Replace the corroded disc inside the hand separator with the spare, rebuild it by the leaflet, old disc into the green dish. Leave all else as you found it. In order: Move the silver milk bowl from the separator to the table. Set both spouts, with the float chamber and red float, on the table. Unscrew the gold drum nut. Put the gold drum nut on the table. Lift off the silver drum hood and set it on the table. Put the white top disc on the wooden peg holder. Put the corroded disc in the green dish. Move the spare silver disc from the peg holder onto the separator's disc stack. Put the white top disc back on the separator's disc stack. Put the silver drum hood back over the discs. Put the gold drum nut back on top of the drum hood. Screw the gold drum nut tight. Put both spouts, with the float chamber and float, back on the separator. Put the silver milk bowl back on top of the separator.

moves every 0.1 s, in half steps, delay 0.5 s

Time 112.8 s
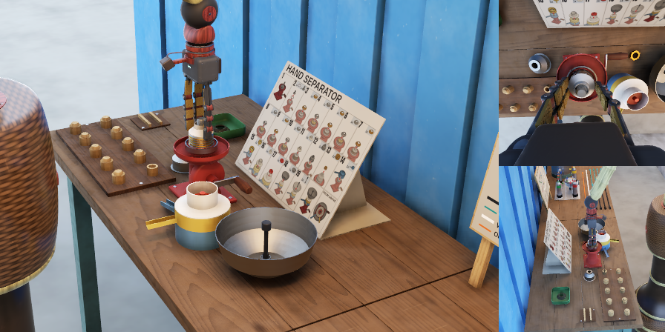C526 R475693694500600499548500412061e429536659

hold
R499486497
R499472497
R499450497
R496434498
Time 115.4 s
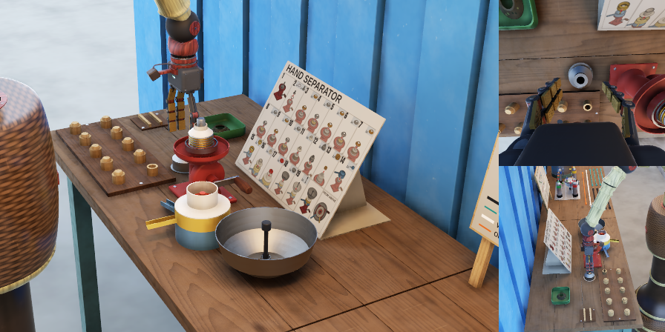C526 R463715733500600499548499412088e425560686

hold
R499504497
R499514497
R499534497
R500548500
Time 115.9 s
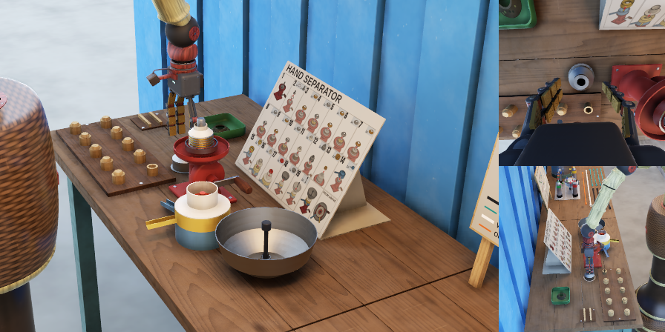C526 R463716732500600500548500412088e425561686

R497552496
R498542499
R499528497
R497518496
R499506497
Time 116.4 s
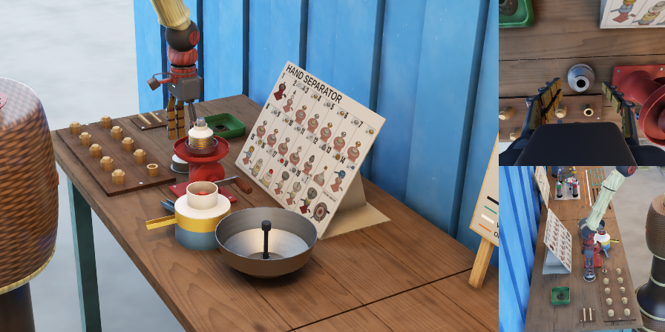C526 R463723732500600499548500412088e426566687

hold
hold
R499496497500500500469
hold
hold
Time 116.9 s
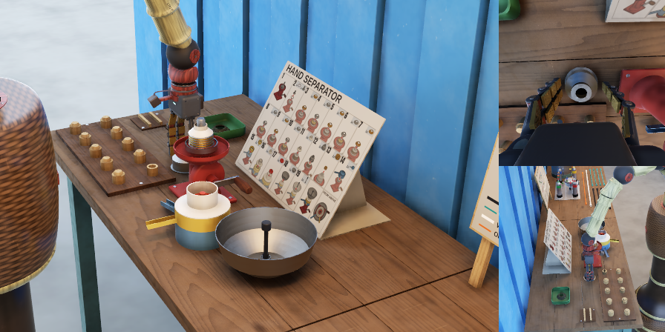C526 R463731733500600500548500412088e427573689

hold
hold
hold
hold
hold
hold
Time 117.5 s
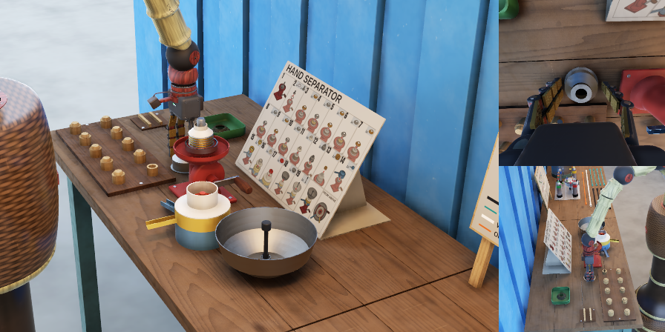C526 R463731733500600499548500412079e427573689

hold
hold
hold
R499486497
R499472497
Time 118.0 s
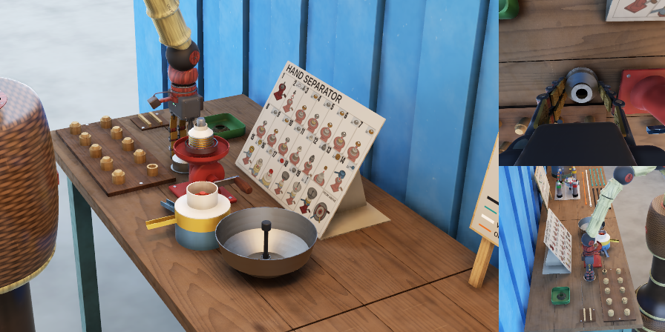C526 R463731732500600500548500412067e427573689

R501446498
R499426497
R502404492
R503394484
R510390476
R512392466
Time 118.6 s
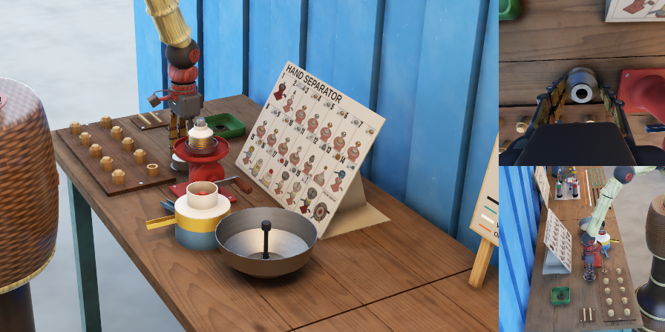C526 R463728732500600500548500412066e426569688

R513396460
R515398456
R515402452
R517410448
R515430452
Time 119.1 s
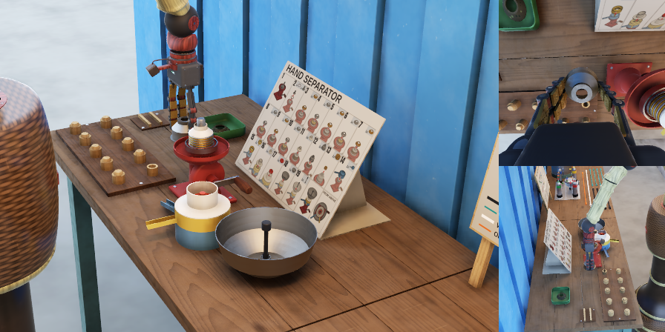C526 R464704729500600500548500412066e423548679

R514452453
R517470444
R523480431
R526488419500500500500
R524496418
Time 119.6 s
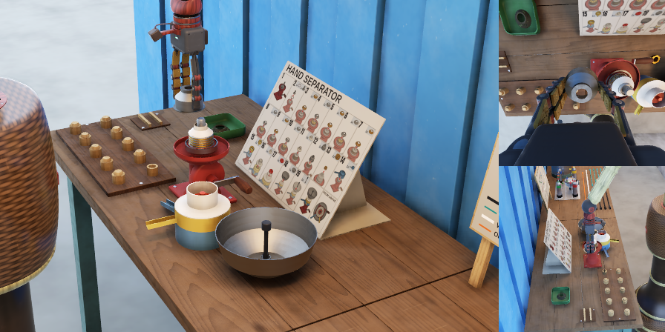C526 R468679716500600500548500412066e419530667

R519516434
R512536457
R505554480
R499560493
R497548496
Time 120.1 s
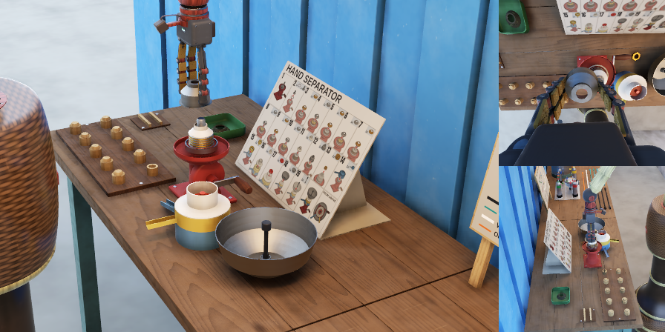C526 R473675701500600500548500412066e421525656

R499528497
R500510496
hold
hold
hold
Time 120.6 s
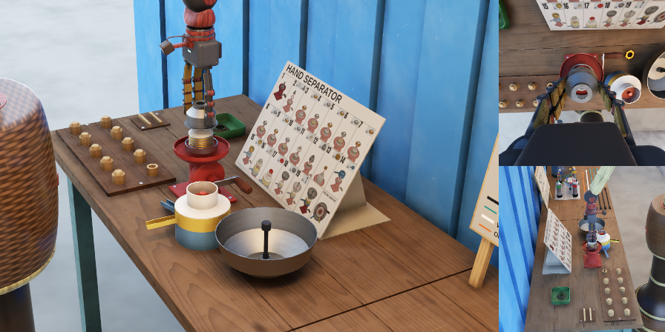C526 R475688694500600499548499412066e427533658

R498504499
R497510501
R498518499
R498520499
R497520496
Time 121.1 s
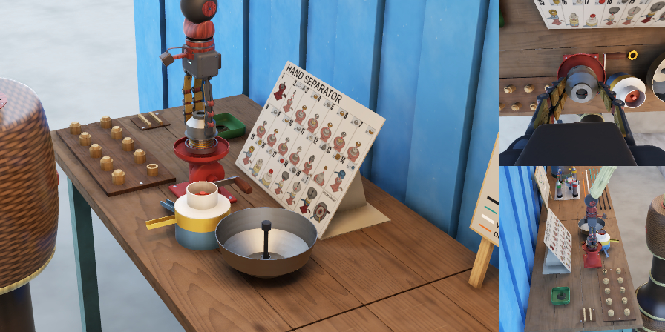C526 R475689694500600500548500412066e427534658

R498516499
R498508499
hold
hold
R498500499500500500517
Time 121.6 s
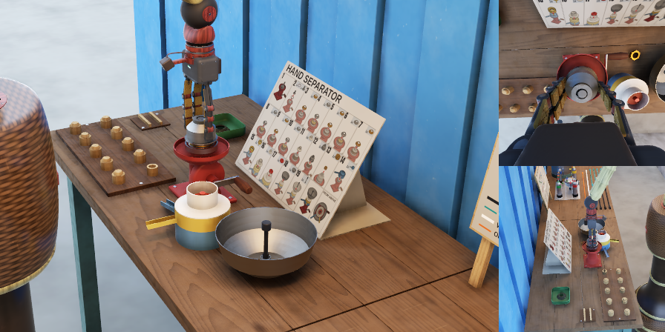C526 R475694694500600500548500412066e429537660

hold
hold
hold
hold
R498496495
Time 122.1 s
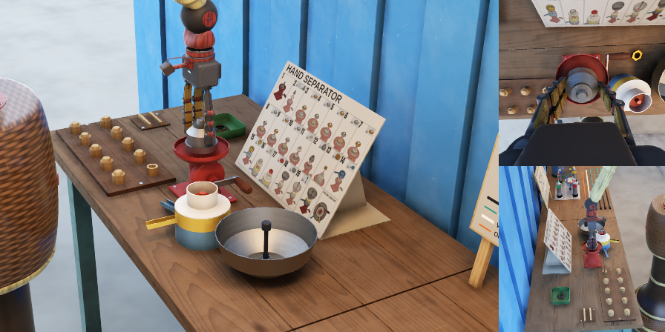C526 R475695694500600500548500412066e430538660

hold
hold
hold
hold
R499484497
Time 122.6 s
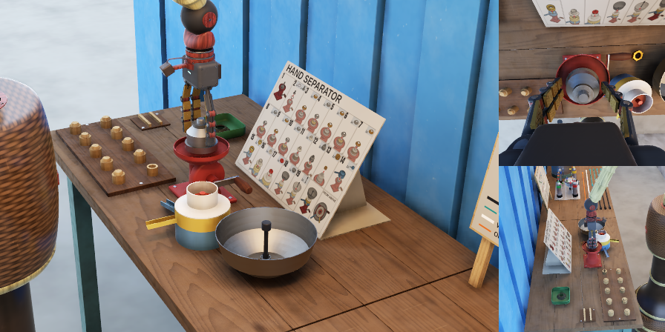C526 R475696694500600499548500412084e430538660

R499470497
R501444498
R500426496
R506420492
R514430480500496500462
R534454463500484500500
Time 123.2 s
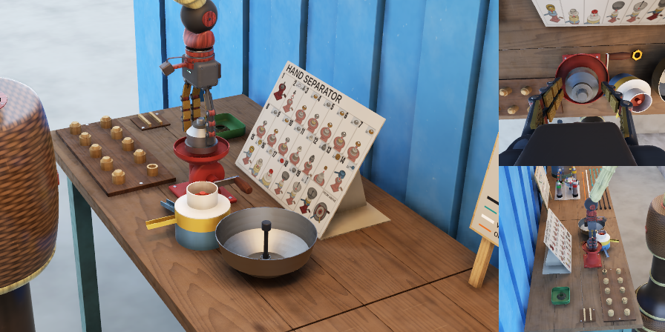C526 R475692694500600500548500412084e429536659

R550478444500470500500
R564498429499456502500
R572508422500446500500
R573520420500440500500
R570534421500436500500
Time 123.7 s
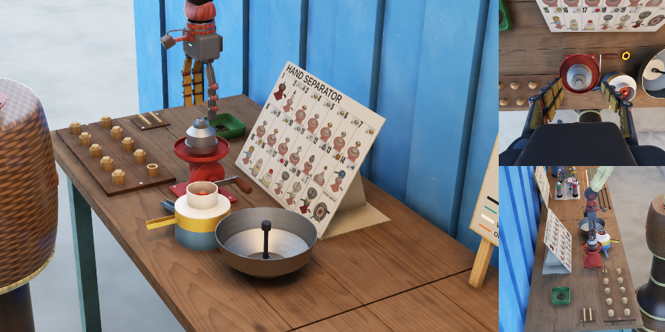C526 R480677689501600500555500416083e424526653

R566550425501436498500
R560562432499440497500
R553572437499446497500
R549578446499454497500
R533590460499472497500
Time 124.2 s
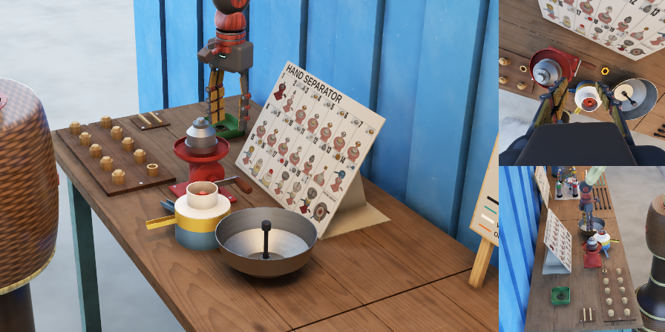C526 R496681671499600501586501448052e435531643

R515598478
R502598492
R498584499
R497560501
R496536503
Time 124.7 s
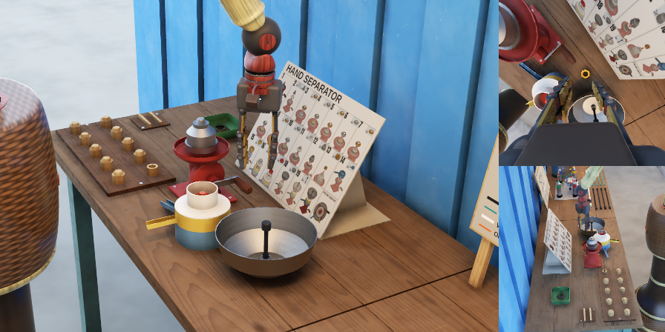C526 R510700657499600500599501489046e450547638

R499514502
hold
R498498499
hold
hold
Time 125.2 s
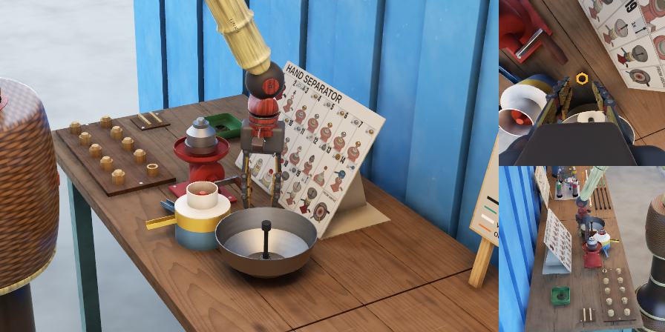C526 R511720656500600500599500489046e456562639

hold
R497496501
hold
hold
hold
R499506497
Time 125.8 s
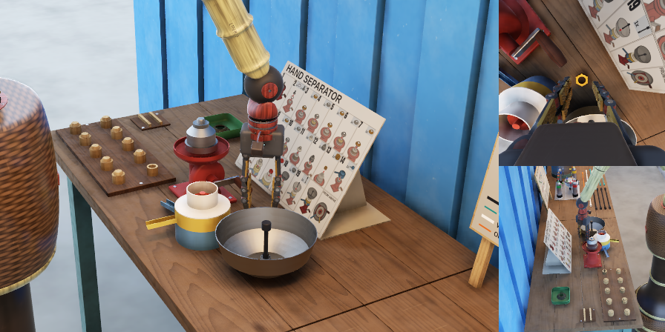C526 R511721656500600500599500489046e456563639

R500516496
R498532495
R499540497
R496540498
R498530499
R498520499
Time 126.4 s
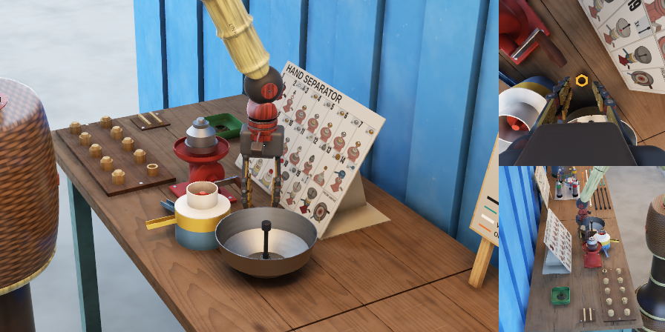C526 R511723656500600500599500489046e457564639

R498514499
hold
hold
hold
R498498499500500500475
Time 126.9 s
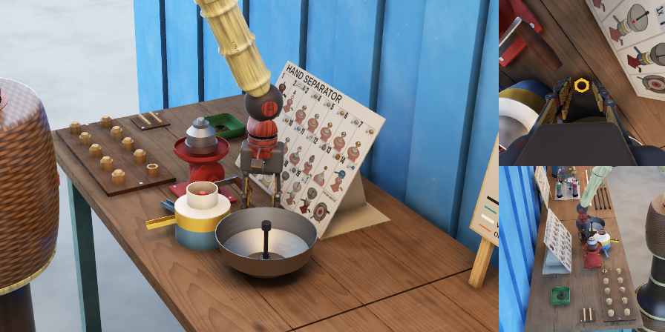C526 R511732655500600500599500489046e459572640

hold
hold
R498496499
hold
hold
hold
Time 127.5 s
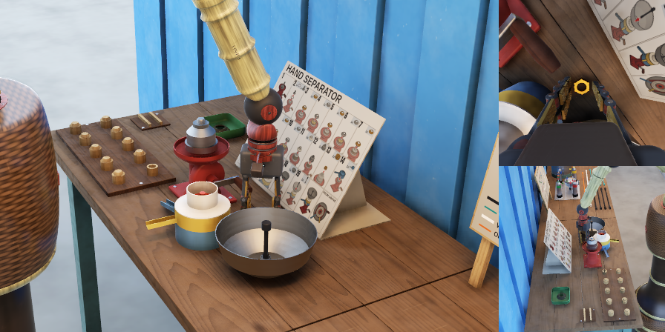C526 R511733655500600500599500489046e459573640

hold
hold
hold
hold
hold
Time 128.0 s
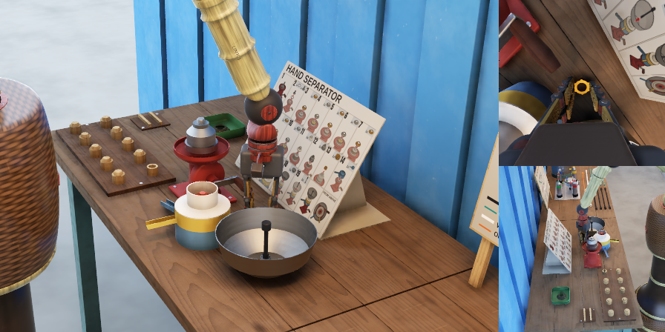C526 R511733655500600500599500489031e459573640

R498484499
R498468499
R498438499
R497416501500498500500
R492408507500490500500
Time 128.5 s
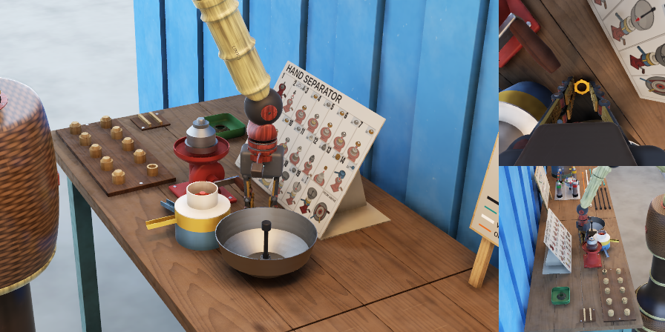C526 R511733655500600500599500489031e459573640

R483414516501478503500
R472420529501464503500
R464422540499450502500
R456422545500426500500
R451420550500406500500
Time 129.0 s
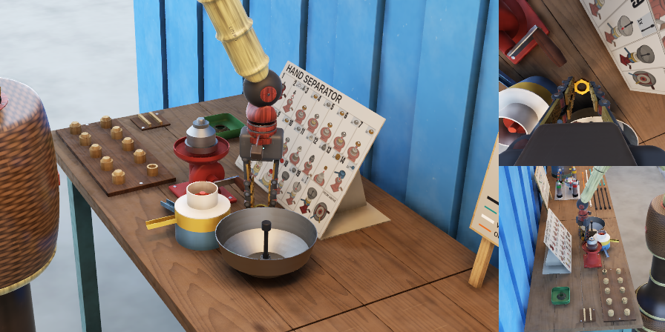C526 R510718656501600500600499492031e455560639

R450416551501394503500
R450414551501392503500
R455422547501392503500
R459432542499400502500
R464448536499426502500
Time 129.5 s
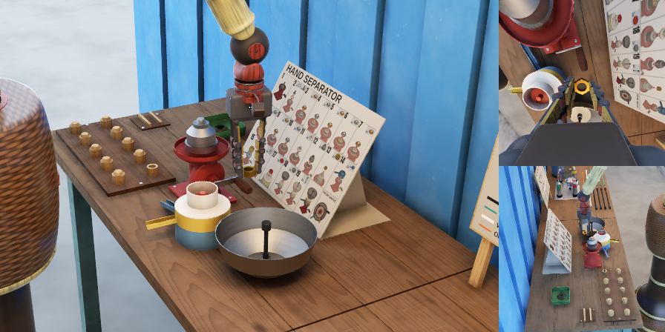C526 R499696667501600500585499552031e444543643

R469458532502454501500
R466476532502462501500
R463488540502458501500
R451502550499448502500
R448506555500446500500
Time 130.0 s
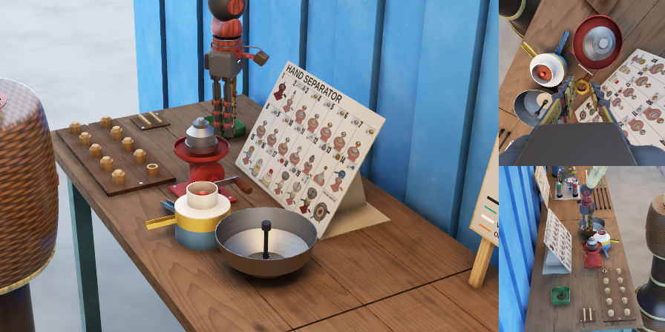C526 R489680679500600499521501598031e431529647

R456510545502458501500
R471508528502474501500
R485502508
R496498498502496501500
hold
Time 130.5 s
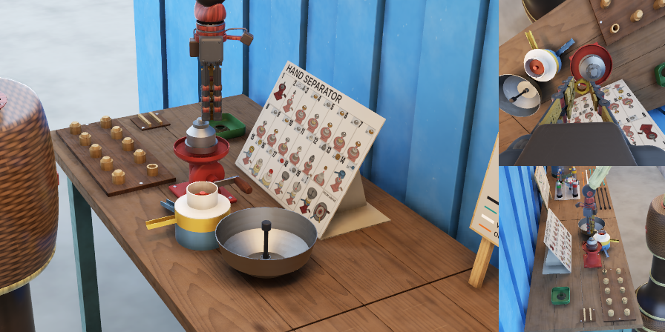C526 R478679692501600499480501598031e425527653

hold
R498500499
R496504498
R496508498
R499508497
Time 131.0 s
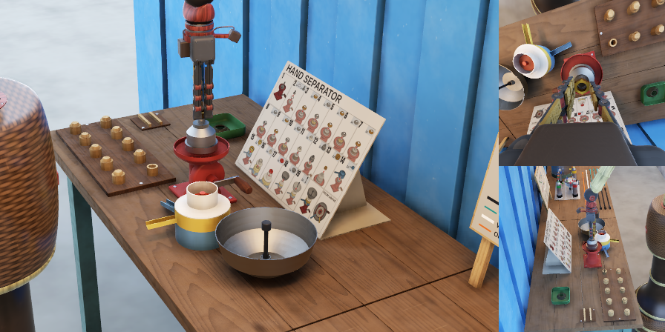C526 R476680694500600500472500596031e424528656

R499506497
R499506497
hold
hold
R496502498500526500500
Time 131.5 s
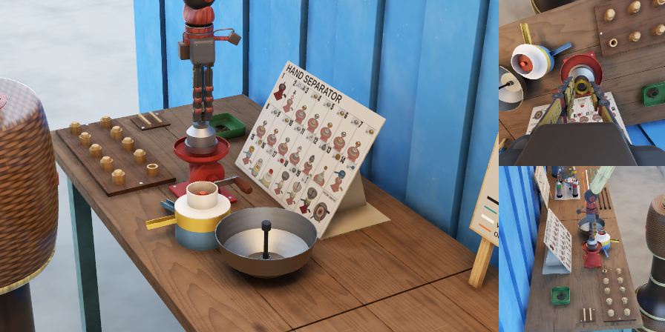C526 R475682694500600500472500596031e425529656

R496502498500554500500
R496502498500584500500
R496502498500604500500
R496502498500616500500
R496502498500618500500
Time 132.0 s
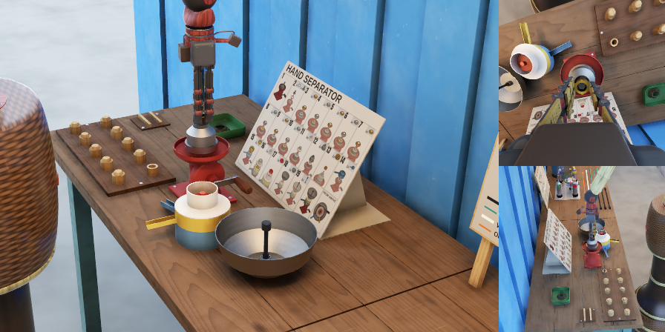C526 R476683694500600500477500597031e425530656

R496502498500618500500
R496502498500616500500
R496502498498616499500
R496502498498618499500
R496502498500618500500
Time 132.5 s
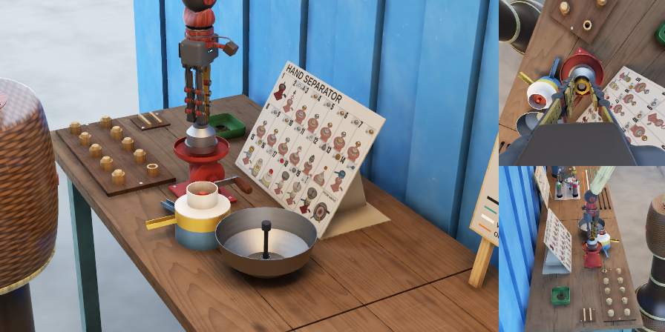C526 R476683694500600501569500572031e425530656

R496502498500618500500
R496502498500618500500
R496502498500618500500
R496502498500616500500
R496502498500616500500
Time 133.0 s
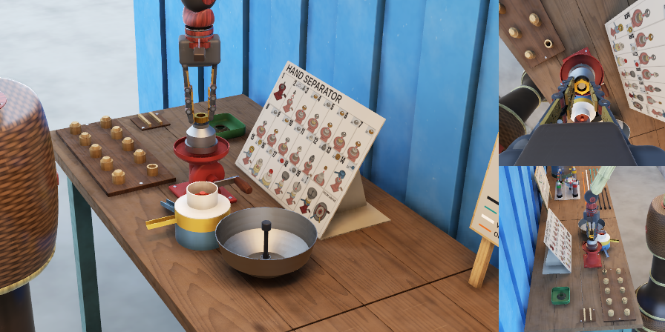C526 R475683694500600500598500478031e425530656

R496502498500618500500
R496502498500618500500
R496502498500618500500
R496500498500618500500
R496500498498618499500
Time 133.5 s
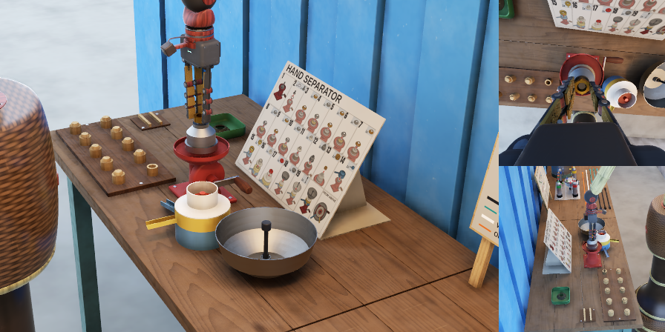C526 R476683694500600500541500409031e425530657

R496500498498618499500
R496500498500618500500
R496500498500618500500
R496500498500616500500
R496500498500614500500
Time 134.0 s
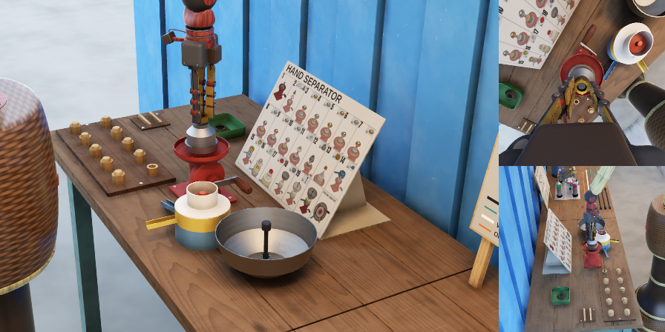C526 R476683694500600500434500424031e425530656

R496500498500598500500
R496500498500574500512
R496500498500542500500
hold
hold
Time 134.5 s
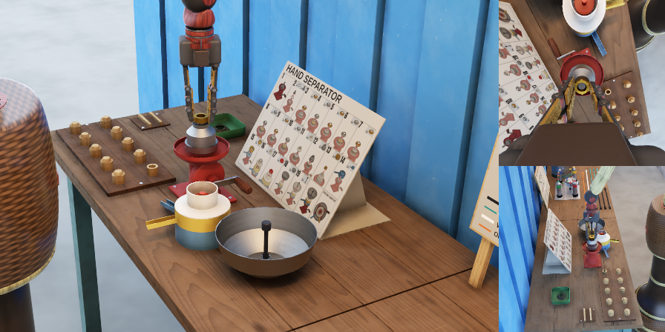C526 R476683694500600500400500506031e425530656

hold
R498500499
hold
hold
R500496496500496500500
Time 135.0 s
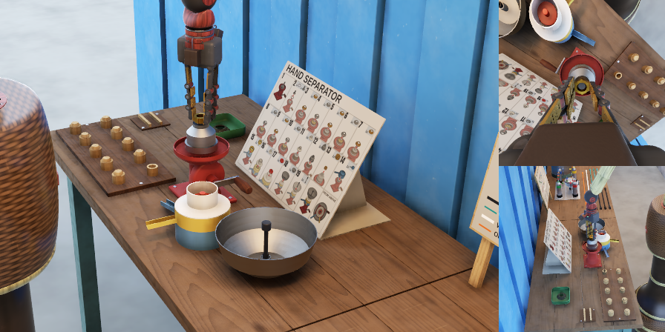C526 R475684694500600500408500540032e425530656

R499496497500476500500
R499496497500450500500
R499496497500422500500
R499496497500400500500
R499496497500390500500
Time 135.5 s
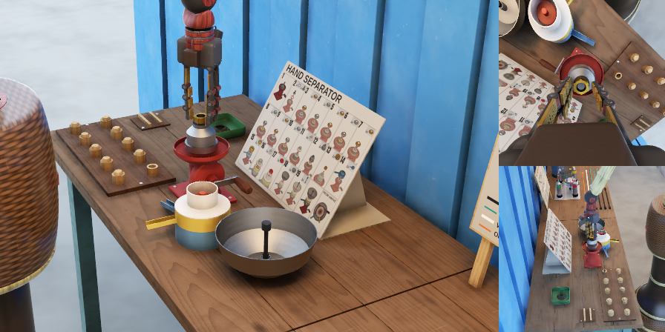C526 R475684694500600500407500538043e425530657

R499496497502388501500
R499496497502388501500
R499498497500388500500
R497498496500388500500
R497498496500388500500
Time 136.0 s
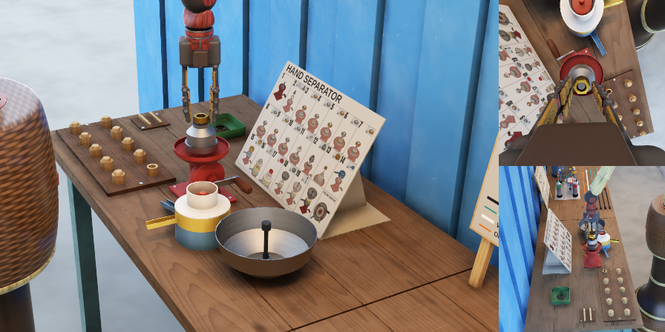C526 R475684694500600500405500470043e425530657

R499496497500388500500
R499496497500388500500
R499496497500388500500
R499496497499388502500
R499496497499388502500
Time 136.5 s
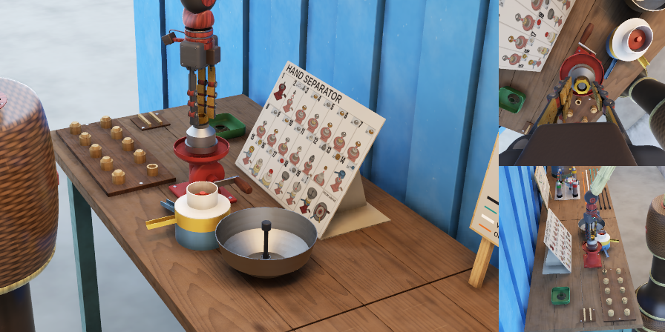C526 R475684694500600500474500404043e425530657

R499498497502388501500
R499498497502388501500
R499496497500388500500
R499496497500388500500
R499496497502388501500
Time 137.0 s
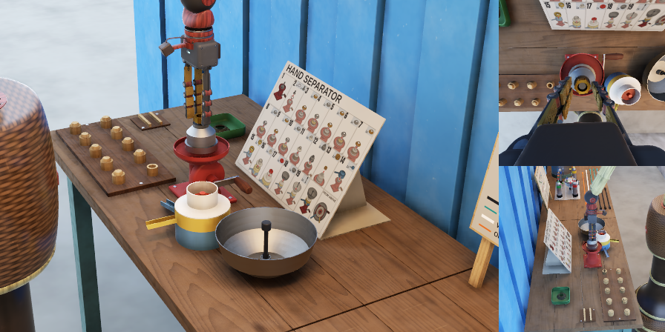C526 R475684694500600499567500426043e425530657

R499496497502388501500
R499496497500388500500
R499498497500388500500
R499498497500388500500
R499496497502388501500
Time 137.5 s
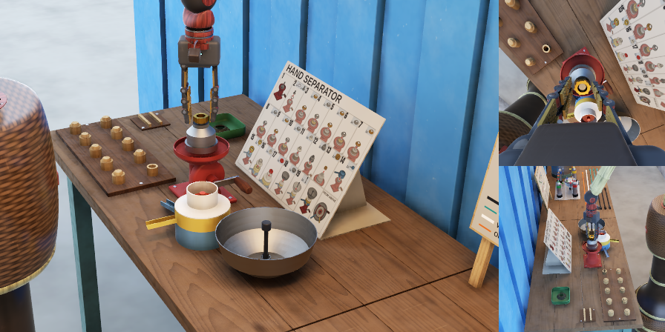C526 R475684694500600500599500516043e425530657

R499496497502392501500
R499496497502408501500
R499496497500430500500
R499496497500460500500
hold
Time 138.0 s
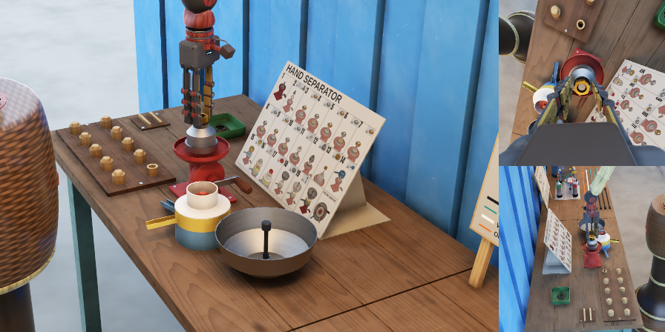C526 R475684694500600500531500595043e425530657

hold
R499498497501502498478
hold
R497496496500500500500
hold
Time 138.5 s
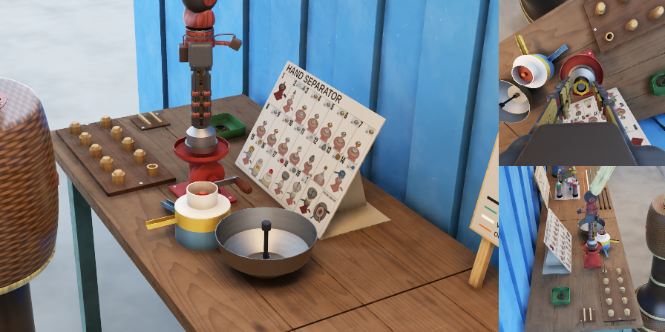C526 R475684694500600500488500599043e425530657

R499496497
hold
hold
hold
hold
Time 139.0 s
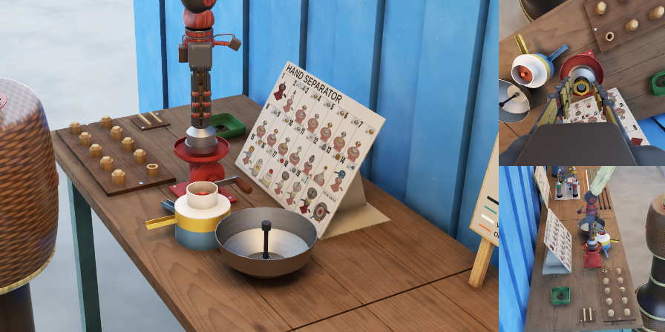C526 R475684694500600500489500599034e425530657

hold
hold
hold
R498498499500524500500
R498498499500552500500
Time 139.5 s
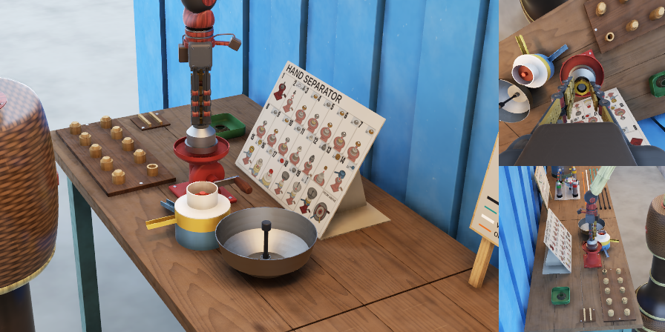C526 R475684694500600500489500599031e425530657

R498498499500582500500
R499498497501602498500
R499498497501612498500
R499498497500612500500
R499498497500612500500
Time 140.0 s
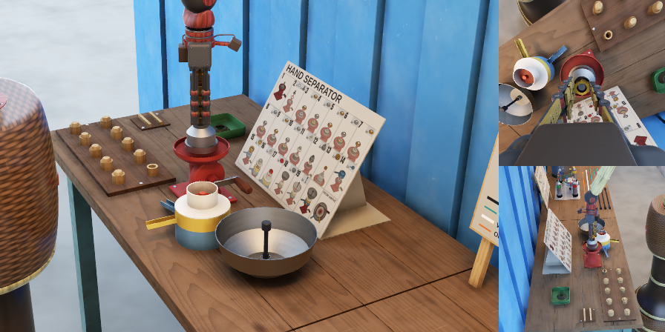C526 R475684694500600500505500600031e425530657

R499498497500612500500
R497498496500612500500
R497498496498612499500
R497498496498612499500
R497498496498612499500
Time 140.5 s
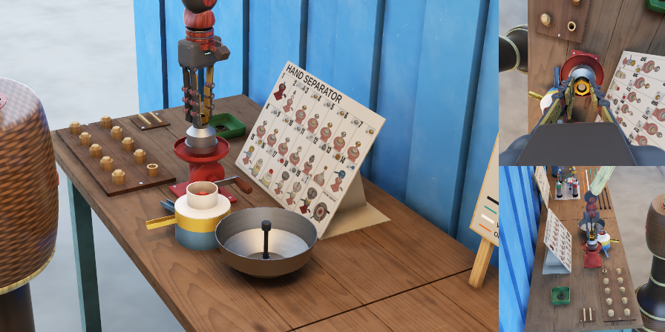C526 R475684694500600500589500545031e425530657

R497498496500614500500
R495496496500614500500
R495496497498612499500
R495496497498612499500
R495496497498612499500
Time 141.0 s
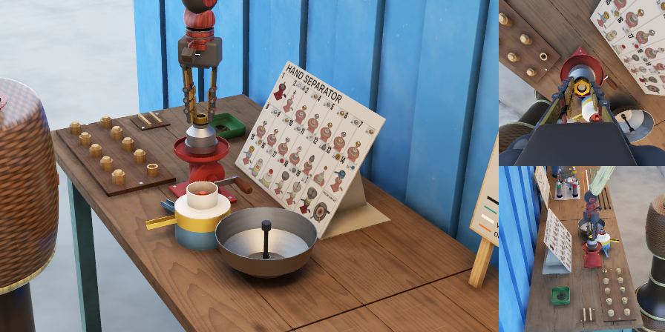C526 R476684694500600500591500458031e425530657

R495496497498612499500
R495496497498612499500
R494496499498612499500
R496496500500612500500
R496496500500612500500
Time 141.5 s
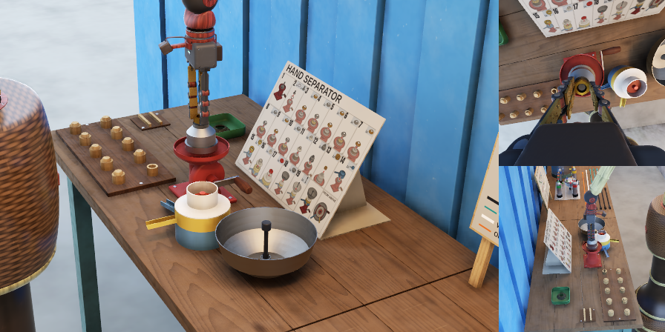C526 R476684694500600500514500401031e425530656

R496496500499612502500
R496496500500612500500
R496496500500612500500
R497496501500610500500
R497496501500592500500
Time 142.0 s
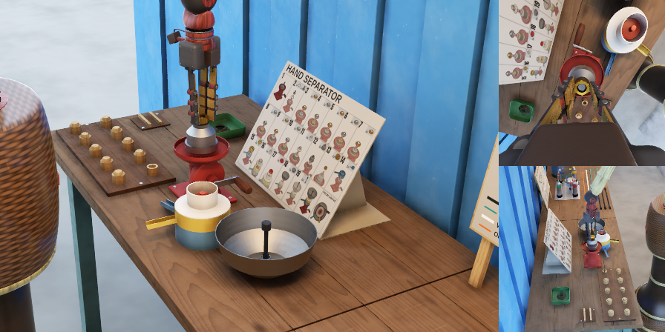C526 R476684694501600500418500443031e425530657

R497496501500570500512
R497496501500540500500
hold
hold
hold
